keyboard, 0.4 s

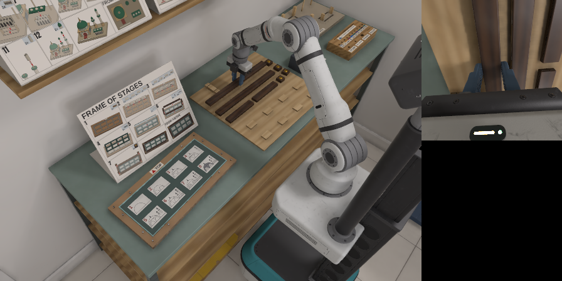R 146 1075 1216, 0 100 1, 72 0 -69, 32. Base. Camera 1129, 2 78 62, 100 -2 0

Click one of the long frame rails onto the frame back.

> a52 r28 s83 x13
